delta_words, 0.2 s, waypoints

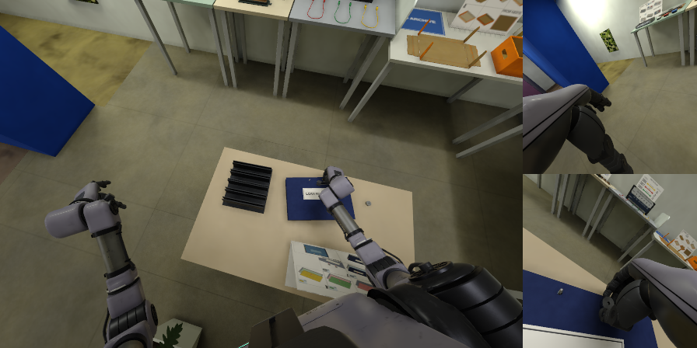R 332 873 312, -1 100 0, 28 1 96, 17, tips 15 30 124, 22 62 125, 5 62 125, -12 42 56, -28 39 51. L -556 654 169, 0 99 15, 70 11 -70, 96, tips 15 12 123, 26 -105 124, 5 -106 125, -16 -106 122, -40 -102 103. Base. Camera 1702, 0 93 36, 100 0 0

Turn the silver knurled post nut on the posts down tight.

R right 1 down 1 near 1 cw 28 tipright 1 close 15t501515496i499491497m500491497r500500500l500500500 L right 0 tipaway 0t500500500i500500500m500500500 B500500500
